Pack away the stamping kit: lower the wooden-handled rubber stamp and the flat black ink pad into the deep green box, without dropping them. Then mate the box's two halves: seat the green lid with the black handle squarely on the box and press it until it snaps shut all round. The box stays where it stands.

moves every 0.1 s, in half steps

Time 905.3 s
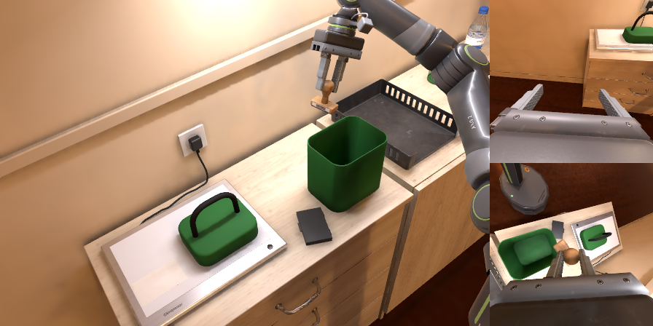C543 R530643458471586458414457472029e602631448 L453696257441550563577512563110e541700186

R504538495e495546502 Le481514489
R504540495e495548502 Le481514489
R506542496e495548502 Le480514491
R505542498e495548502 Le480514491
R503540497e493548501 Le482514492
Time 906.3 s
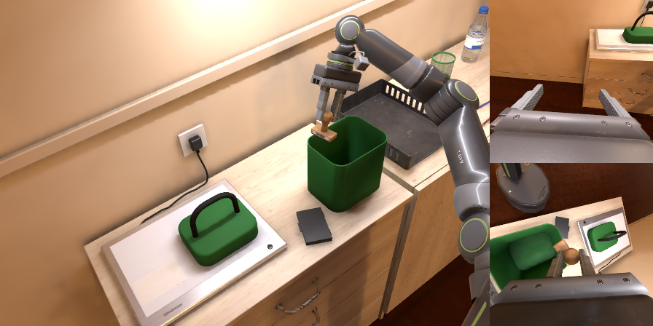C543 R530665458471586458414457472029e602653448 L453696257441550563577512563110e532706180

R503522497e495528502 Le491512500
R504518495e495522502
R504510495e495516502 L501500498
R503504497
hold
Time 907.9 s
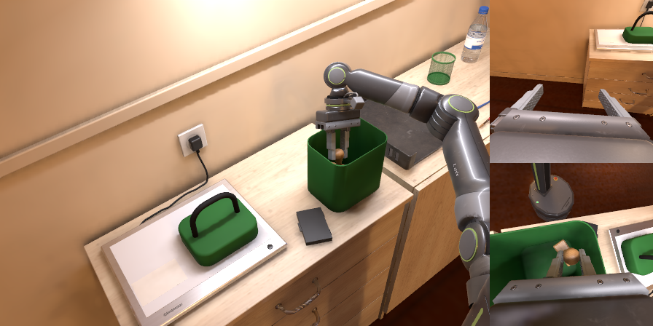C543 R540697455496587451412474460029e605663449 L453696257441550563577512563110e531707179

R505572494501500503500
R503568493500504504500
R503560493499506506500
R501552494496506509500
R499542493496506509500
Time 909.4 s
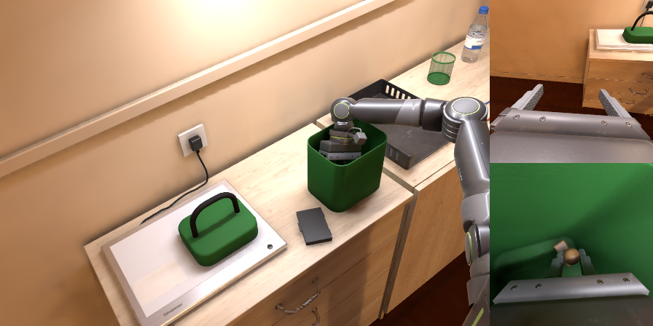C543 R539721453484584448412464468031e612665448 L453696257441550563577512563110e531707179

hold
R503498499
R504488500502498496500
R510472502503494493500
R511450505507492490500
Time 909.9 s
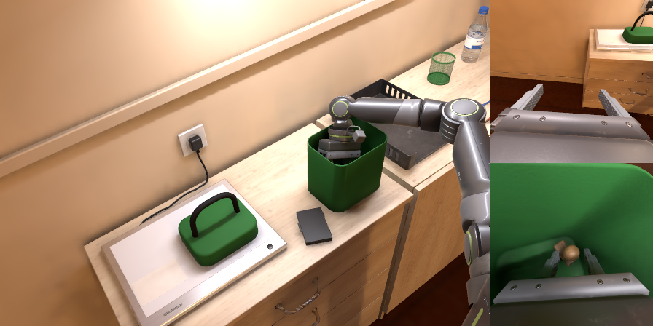C543 R539719454487585448412466466048e611666448 L453696257441550563577512563110e531707179

R508428506508490488500
R506412505505492489500
R505408504501496494500
R499408502500500500500
R488408501500504509500
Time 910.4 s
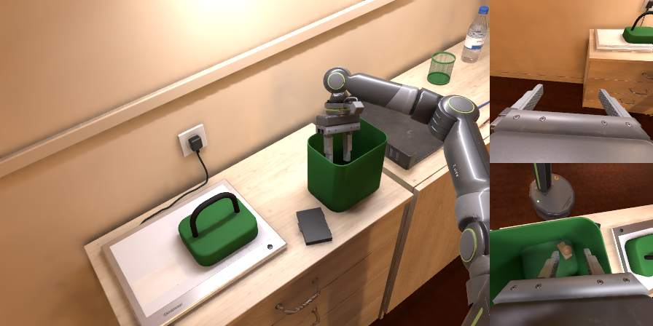C543 R539696456496587451412473461048e605663449 L453696257441550563577512563110e531707179

R479410508502510514500
R471414515507516519500
R472426513507516519500
R478442505504512515500
R487462500501506512500
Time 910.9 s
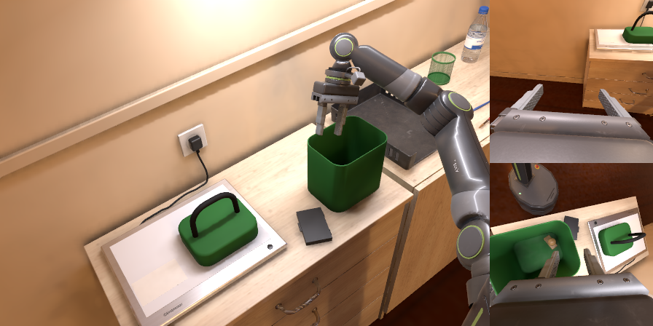C543 R532675459477587456413462469048e601660449 L453696257441550563577512563110e531707179

R496484498
hold
hold
R503498497
hold
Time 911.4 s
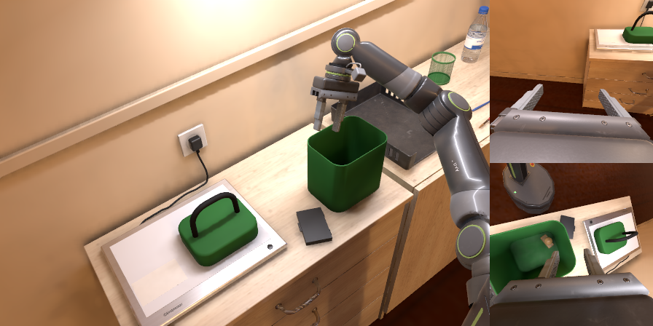C543 R531673459475587457413460470048e600660449 L453696257441550563577512563110e531707179

R502494496 L503496497
R503488497e496492500 L503488497e498492504
R503478497e500478500 L501478498e497482505
R503470497e497470501 L501470498e497476505
R503462497e496468500 L503464497e497468505
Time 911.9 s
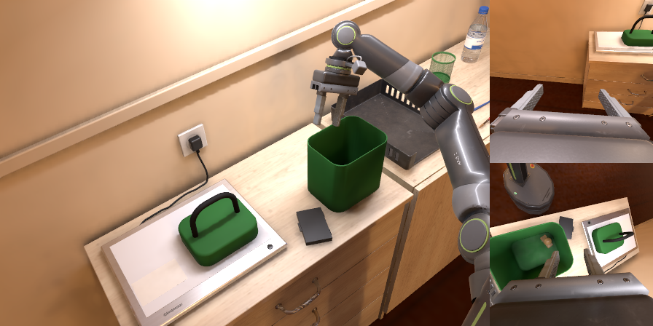C543 R531668459475586457413460470048e600655449 L453692257441550563577512563110e531703179

R503456497e495464502 L503456497e497460503
R503448497e490464502 L501448498e494456504
R503446497e486464502 L501444498e492454503
R503450497e490464502 L502448496e495456502
R502456496e493464501 L503456497e497462503
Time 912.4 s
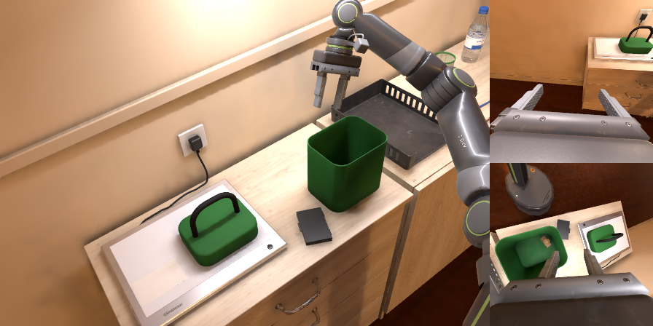C543 R531654459475587457413460470048e599644449 L453677257441550563577512563110e530689179

R503454497e493464501 L503456497e496462505
R503458497e496464500 L503458499e497464505
R503458497e497462501 L501458498e497464505
R503456497e496460500 L502456496e498462504
R503454497e496462500 L502456496e497460503
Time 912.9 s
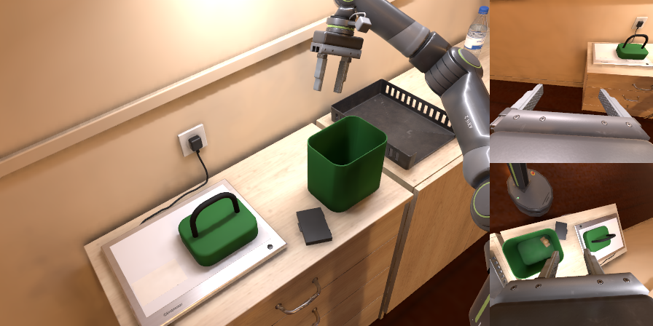C543 R531642459475587457413460470048e599632449 L453665257441550563577512563110e530677179

R503454497e493464501 L503456497e496462505
R502458496e496462500 L503458497e496464505
R502458496e497462501 L502456496e497462505
R504456495e497460501 L501456498e496462505
R504454495e496462500 L503456499e496462505
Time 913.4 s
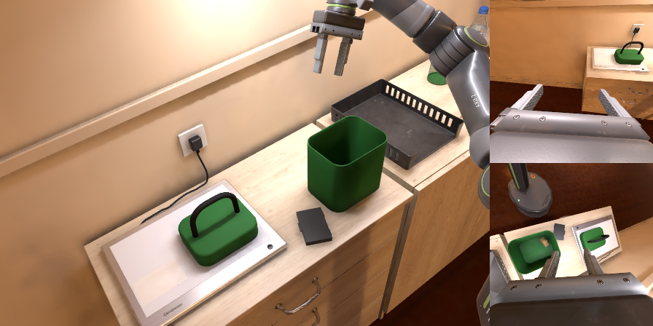C543 R531630459475587457413460470048e599620449 L453653257441550563577512563110e530665179

R503456497e495464502 L503456497e496462505
R503454497e493464501 L502454496e497460503
R503456497e495462502 L502454496e496462505
R503456497e496462500 L503456497e496462505
R503456497e496462500 L503456497e496462505
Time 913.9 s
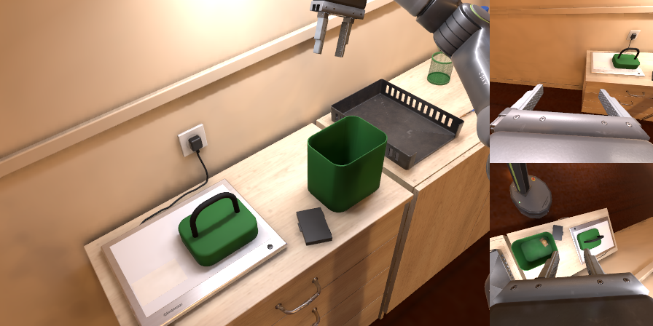C543 R531619459475587457413460470048e599608449 L453642257441550563577512563110e530653179

R504454495e496462500 L503456497e496462505
R504456495e496462500 L502456496e496464505
R503458497e496464500 L502458496e496464505
R503460497e497462501 L502460496e497466505
R503464497e502460501 L503464499e499468506
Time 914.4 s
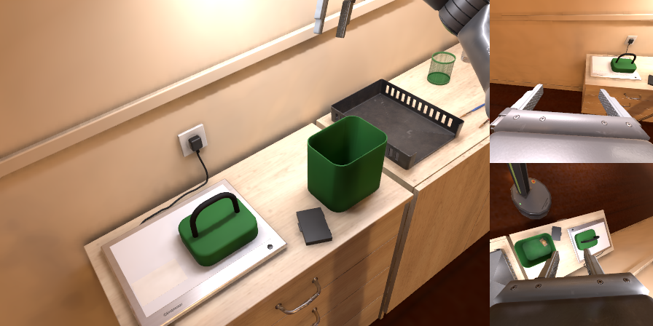C543 R531606459475586457413460470048e599596449 L453630257441550563577512563110e530642179

R504472495e504464500 L503472497e499476506
R504480495e500480500 L503480497e497486505
R504488495e495496502
Re493504501
hold
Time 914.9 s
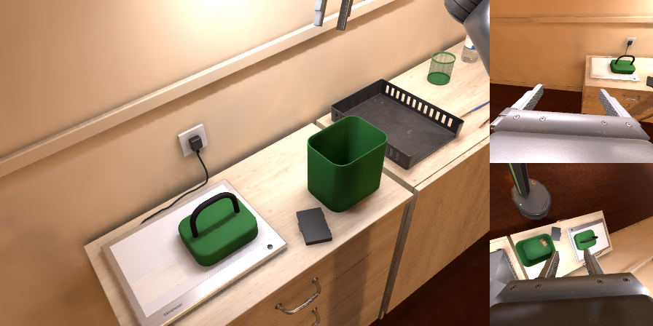C543 R531603459475587457413460470048e600589449 L453626257441550563577512563110e531637179

R503498497
L503496497
hold
R505504494502496501540
R504516491506490501540
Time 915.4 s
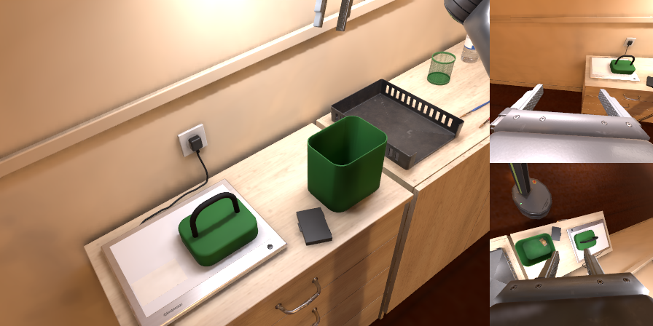C543 R531604459476587457414460468048e600590449 L453626257441550563577512563110e531637179

R501528487508480502540
R499540484512472503540
R499548484514468502540
R499550484514466502531
R499550482513464501500
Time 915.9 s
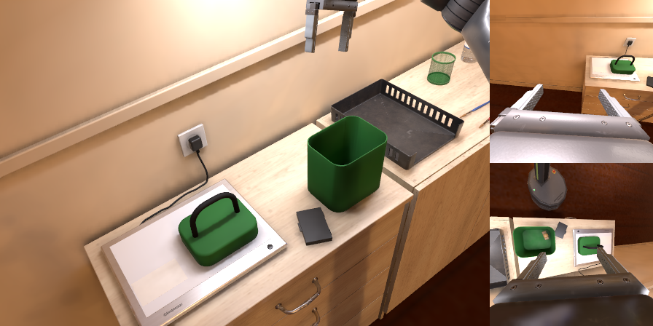C543 R530617456486591462428464441101e600594449 L453626257441550563577512563110e531637179

R499552482513464501500
R499552484512466503500
R499550484512466503500
R501550483512466503500
R499552482512466503500
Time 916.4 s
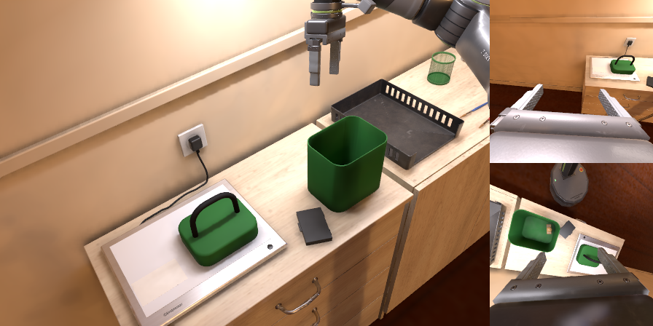C543 R529631452495595469453471417101e598602450 L453626257441550563577512563110e531637179

R499552484512466503500
R499550484512466503500
R499552484510464502500
R499552484510464502500
R499552484510466502500
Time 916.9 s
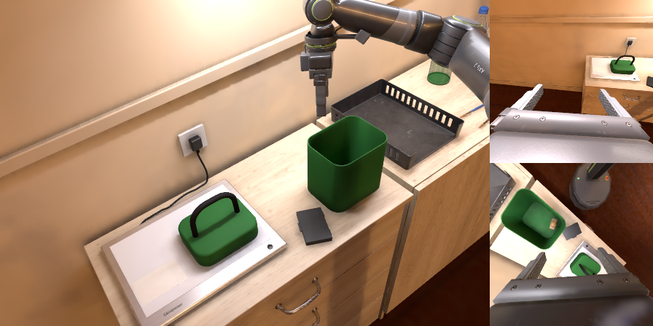C543 R527646448502598479484479403101e596613449 L453626257441550563577512563110e531637179

R499552482510466502500
R499552482510464502500
R497552483510464502500
R497552483510466502500
R497552483510466502500
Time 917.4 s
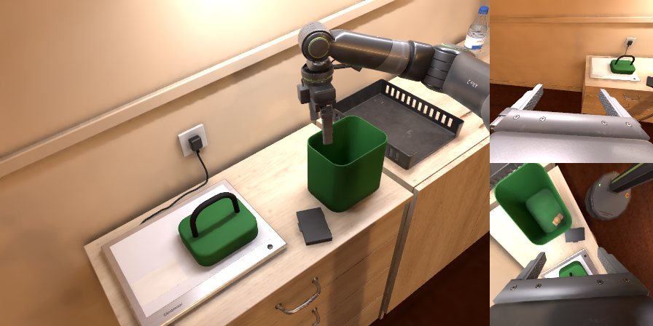C543 R526661443505599489518488402101e594626446 L453626257441550563577512563110e531637179

R499552484510464502500
R499552484510464502500
R499552484508464502500
R499554484508464502500
R499554484510464502500
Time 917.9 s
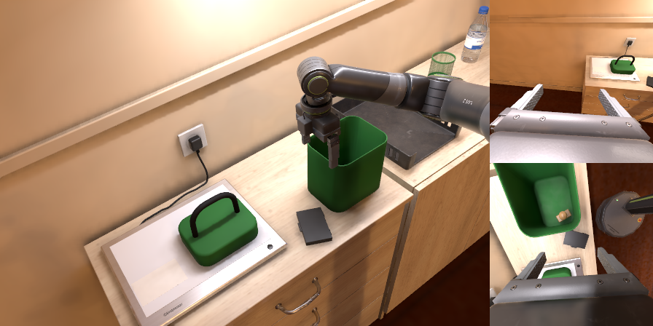C543 R525675440506600498547496412101e592641440 L453626257441550563577512563110e531637179

R497552483510466502500
R497552483508466502500
R499552484509464500500
R499552484509464500500
R499552484509464500500
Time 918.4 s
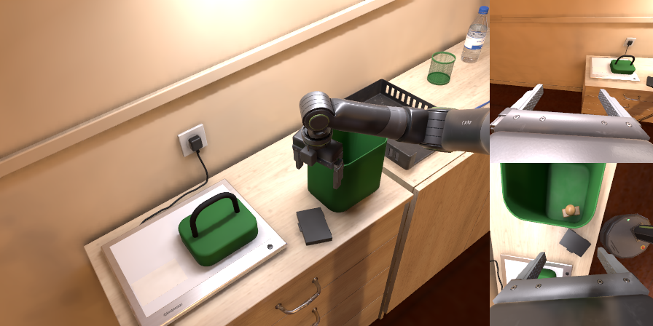C543 R523692435503599510576504436101e592656431 L453626257441550563577512563110e531637179

R498552486509464500500
R498552486509464500500
R498552486510466498500 L503498499
R497550488510466498500
R497550488510464498500
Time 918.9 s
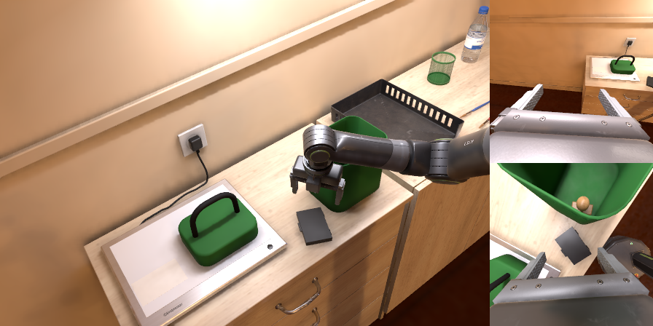C543 R522706431500598519594506465101e593669418 L453626256441550563577512563110e531637179

R499550488508464497500
R498550490509464495500
R499548493511466496500
R499546493511466496500
R498544495510466493500
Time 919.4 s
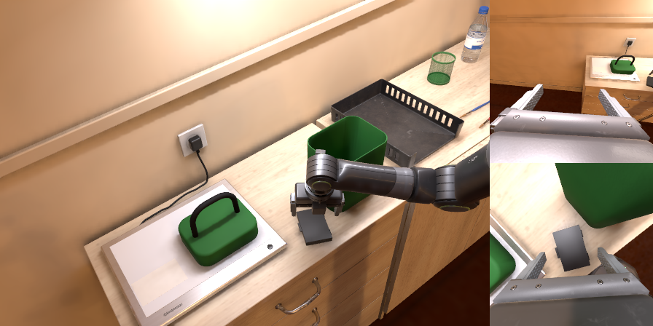C543 R521720429497596527600503499101e595677406 L453626256441550563577512563110e531637179

R498540495510470493500
R500530496508476497500
R501518498505484498500
R500508500
R500502500500498500500
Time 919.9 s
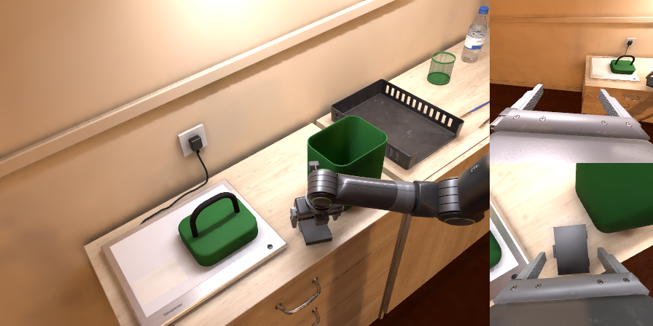C543 R520726428495595532599500515101e595681400 L453626256441550563577512563110e531637179

hold
hold
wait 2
R503498503
R502498505
R501500503
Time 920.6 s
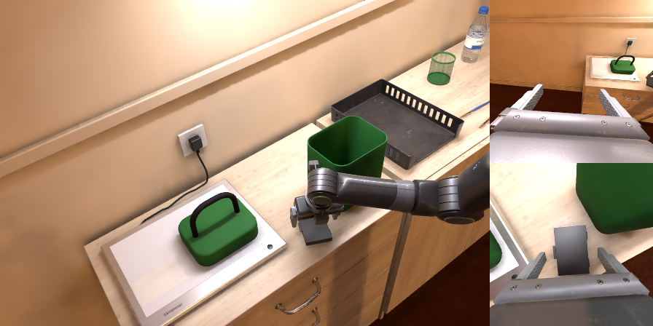C543 R520726429495595531599500515101e595680400 L453626256441550563577512563110e531637179

hold
hold
R502516505
R500534509
R501536512497500501500
R500526509
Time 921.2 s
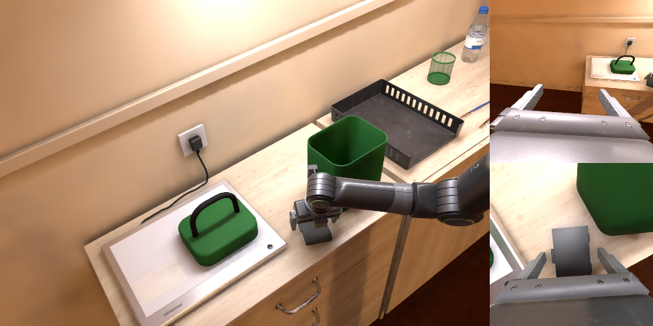C543 R520732430495595531599500515101e595681400 L453626256441550563577511563110e531637179

R501514507
R501506503
hold
hold
R502498501500500500460
R502500501500500500460
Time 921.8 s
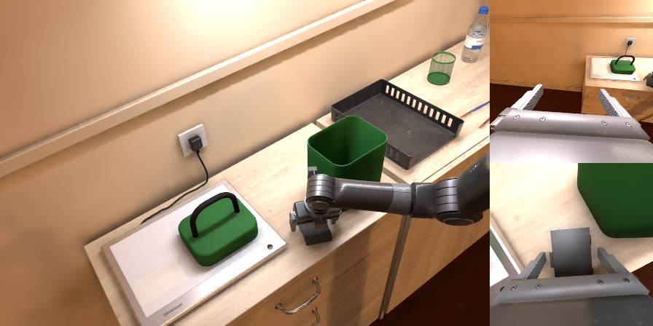C543 R520734431495595530599500515101e594681400 L453626256441550563577512563110e531637179

R502500501500500500460
R503498499500500500460
R503498499500500500460
R502498501502500501490
R502498501502500501490
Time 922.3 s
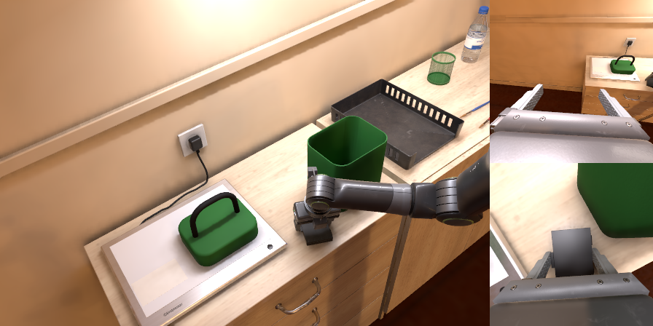C543 R520734431495595531599500515077e594681399 L453626256441550563577512563110e531637179

R503498499500500500490
hold
hold
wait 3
R502476501
R500452500
